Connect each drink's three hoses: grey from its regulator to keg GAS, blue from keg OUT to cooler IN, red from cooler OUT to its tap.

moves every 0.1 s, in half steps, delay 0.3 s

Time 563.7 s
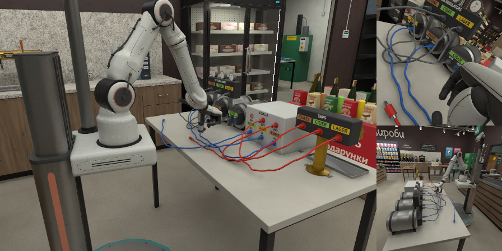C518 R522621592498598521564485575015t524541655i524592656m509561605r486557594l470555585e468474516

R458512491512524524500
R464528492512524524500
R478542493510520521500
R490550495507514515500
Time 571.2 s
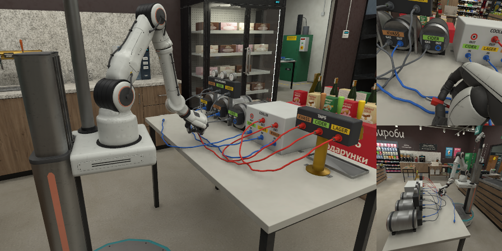C518 R511626598495589546599499514000t523557653i526587656m509564589r486561580l469559572e460476527

R552476487495536494500
R552476490493538495500
R552476490493538495500
R552476490495538494500
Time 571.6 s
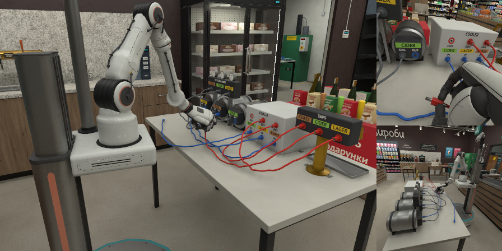C518 R523621596510590542599495486000t523557653i526587656m509564589r486561580l469559572e458476527

R555476490496538495500
R555476490495538497500
R553476491493538495500
R553476491495538494500
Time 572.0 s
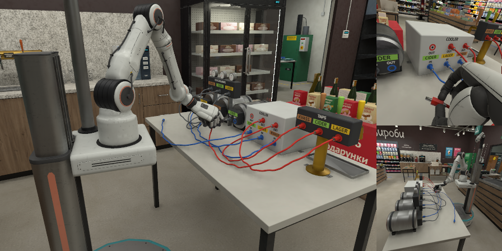C518 R535616593524591535591491460000t523557653i526587656m509564589r486561580l469559572e459478530

R553476491495538494500
R555476490495538497500
R556476491495536497500
R556476491495536494500
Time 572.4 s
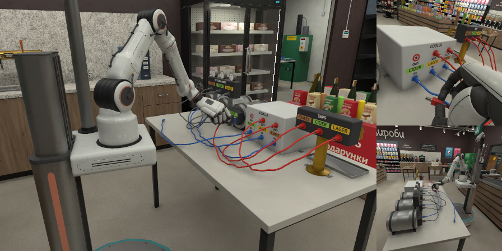C518 R548612591535591523576487436000t523557653i526587656m509564589r486561580l469559572e462483535

R556478494495536494500
R558482500496534495500
R553496507497526497500
R544506512497516497500
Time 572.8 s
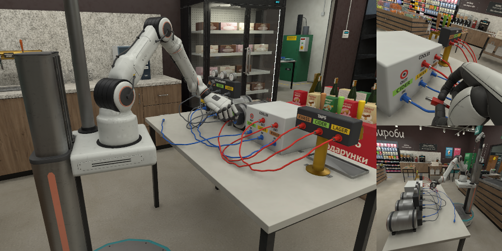C518 R560607589542590509555483418000t523557653i526587656m509564589r486561580l469559572e468493540

R523504509
R507498502
R500496497502500499500
hold
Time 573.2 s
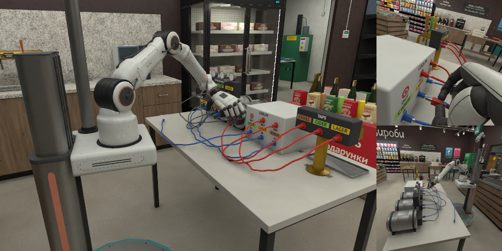C518 R571607591544590499540480410000t523557653i526587656m509564589r486561580l469559572e474505545

hold
hold
hold
hold
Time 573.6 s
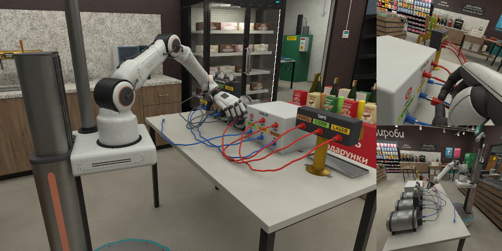C518 R572607591545589500539480410000t523557653i526587656m509564589r486561580l469559572e474505545

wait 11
R515494508497500505500
R531492521495500510500
R537494521497500508500
R530496516500500506500
R518496508
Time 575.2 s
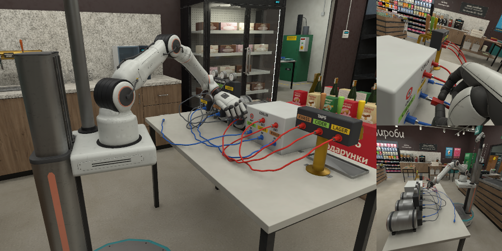C518 R574606592543590498540480411000t523557653i526587656m509564589r486561580l469559572e477509547

hold
hold
hold
hold
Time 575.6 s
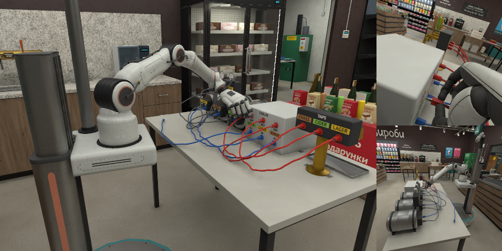C518 R579606596539592497540480411000t523557653i526587656m509564589r486561580l469559572e479515548

hold
R503496500
R508496501
R508498501
R506498500
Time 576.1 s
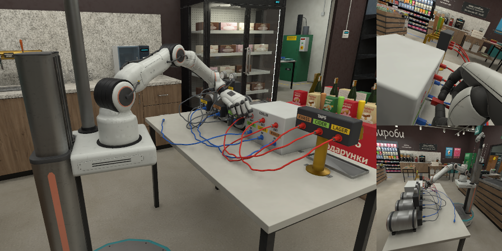C518 R579606596539592497541480411000t523557653i526587656m509564589r486561580l469559572e479515548

R504498502
R507496502
R510496502
R510496502
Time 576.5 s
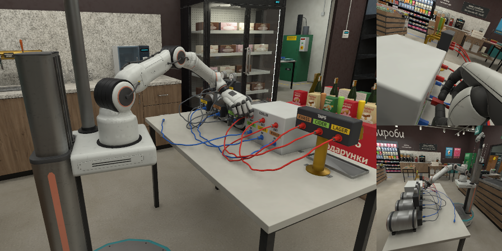C518 R581606596539592497540480411000t523557653i526587656m509564589r486561580l469559572e480518548

R508496503
hold
R502496499
hold
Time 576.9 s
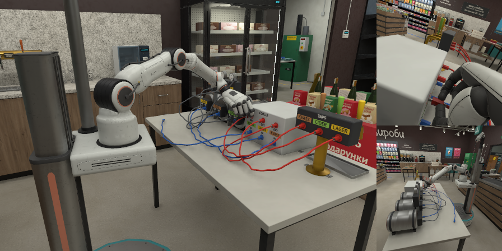C518 R583606597539592497540480411000t522557653i526587656m509564589r486561580l469559572e481520549

Rt505521488i503480489
Rt502507497i501493497
Rt500499500i501500500
Rt501499500i501501500
Rt501498500i500502500
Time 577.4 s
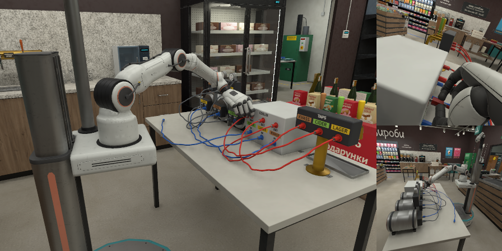C518 R583606597539592497540480411000t522557653i525587656m509564589r486561580l469559572e481520549

R499498498t500498500i499503500
Rt500497500i499503500
Rt500495500m500499502r500499502l500499502
Rt501492500i500499500m500499508r500500505l500499504
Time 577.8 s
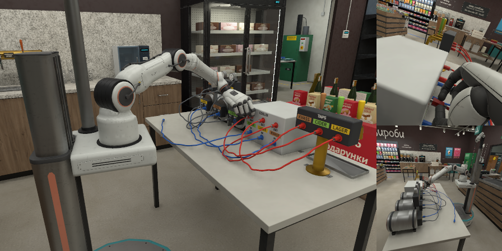C518 R583606597539592497540480411000t522555654i526589656m509564589r486561580l469559572e481520549

Rt502493501i500498501m500499508r500499506l500498504
R496498495500498497500i500497501m500500509r500495506l501498508
R490500488503496492500t501498501m500499508r500496506
R482504479508496485500t501504500i500497500m500499508r500498508l501499507
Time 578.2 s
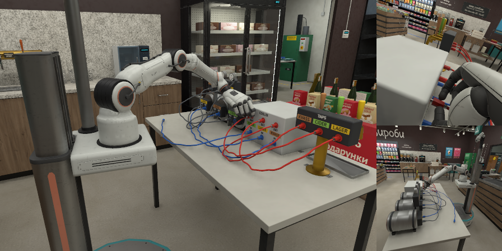C518 R583606597539592497540480411006t523549654i525590656m509563594r486560583l469558575e481520549

R477508473508494482500t500505500i500495500
R478508474507494484500i500495500
R486504483505498490500t500503500i501494500
R493500492i501494500
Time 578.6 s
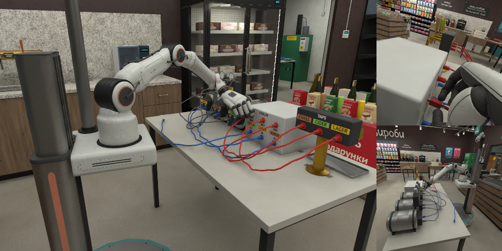C518 R581607595546589502542480411005t524548655i525587657m509562604r486556592l469556584e478510546

Rt500503500i501494500
Rt499504500i500494500
Ri500494500
R497496497t499500499i500494499
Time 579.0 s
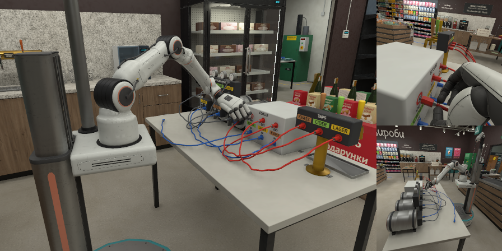C518 R579608593552585506542480412000t525551655i526580657m509562605r486557594l469556585e476507545

R499494498t500501499i501498499
R500492500t501513493i503488492m500500498r500501498l501500498
R504494502t503525487i505478485m500499495r500500496l501500496
R511494504t503528484i505475482r500500496
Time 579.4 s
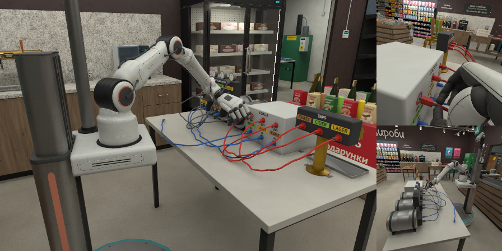C518 R579608593551586505542480411000t525550656i526576658m509562605r486557594l469556585e476506545

R515496505t503529483i505473481m500500495r500500496l501501496
R518494508t504530482i506472480m500500495r500500496l501501496
R520494511r500500496
R523492512t504529483m500500496r500501496l500501497
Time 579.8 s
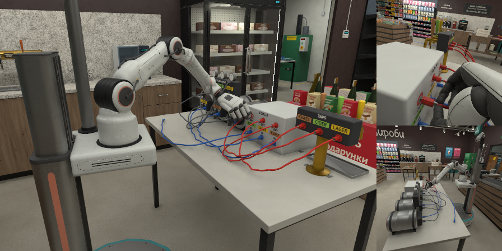C518 R580607593551586505542480411000t525554654i526576656m509561601r486557590l470556581e477508546

R525494510m500500496r500501496l500501497
R526494512m500500496r500501496l500501497
R528494511m500500496r500501496l500501497
R525492508m500501497r499501497l500501497
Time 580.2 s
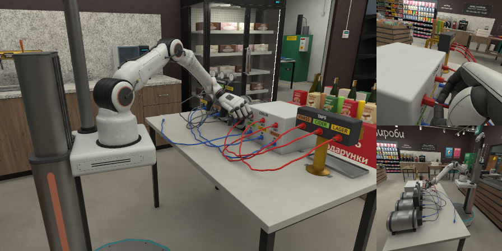C518 R581607594551586505542480411000t525554653i526576656m509561596r486557586l470557577e477510546

R525492505r499502498
Rm500502498l500501499
R517492501r500502499
R510494499
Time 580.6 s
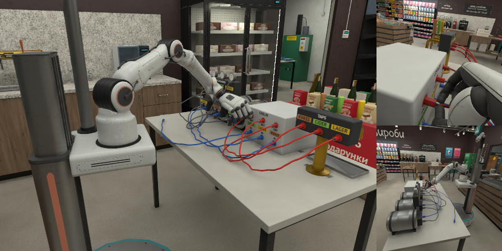C518 R582607594552585505542480412000t523554653i526576656m509562591r486558581l469559573e478510546

R503494497
R496494495r499501499
R498494494
R499496496
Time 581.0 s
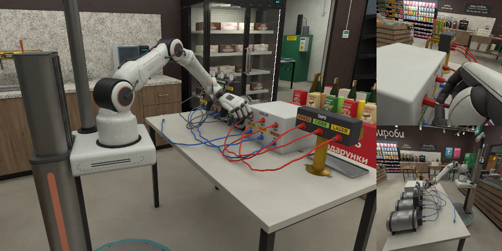C518 R582607594552585506542480411000t523554653i527576656m509564589r486560580l469560572e477509546

hold
hold
Rt505526486i505475483m500500501r500500501l501499501
R499496496500498500500t503513493i502488491m500499507r500498506l501498505
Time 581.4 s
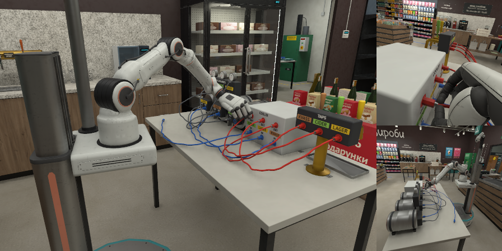C518 R581607594552585505542480411000t523554653i527576656m509564589r485561579l469560572e477508546

Rt502498499i500505498m499498512r500497512l501497509
Rt502493501i499511500m499500509l501497510
Rt502492502i499511501m500500505
Rt501494502m500500503r500500503
R499498498t500498501i499502501m500500503r500500503l500500502
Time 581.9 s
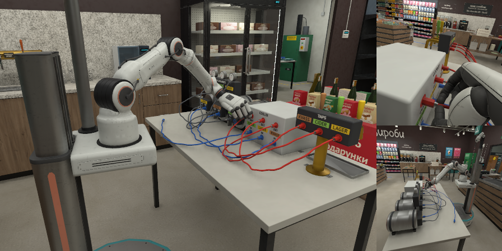C518 R581607594552586505542480412000t523552653i526579655m509562598r486558588l469557579e477508545

Ri500499500m500500503
R493486498500498500500t499497500i499503500m500500503
R482464497501496502500t500495500i500505500l501500500
R457458500501490502500i499504500m500500502
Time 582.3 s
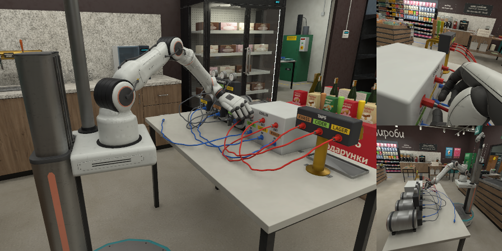C518 R581607594552586505542480412008t525546655i525588657m509562602r486557593l469556584e477508545

R426474503503480503500
R404494508502474506500
R399506508502470506500
R397516509502470506500
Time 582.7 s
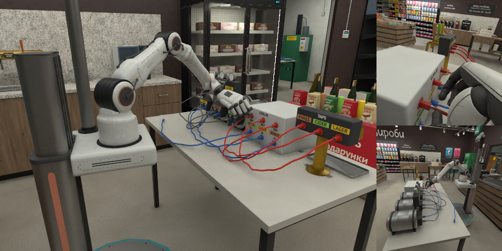C518 R575601594550586509548481414014t525541655i525592657m509562605r486557594l470556585e471496542

R397518509502470506500
R400516509502470506500
R400518509504470507500
R400518509504470507500
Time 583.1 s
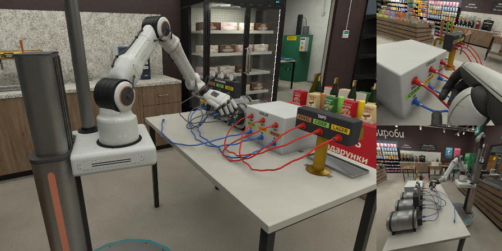C518 R552603598544587522567485427014t525541655i524592657m509562605r486557594l470556585e460484537

R398518511502470506500
R401516511502470506500
R403518513504470507500
R403518513504470507500
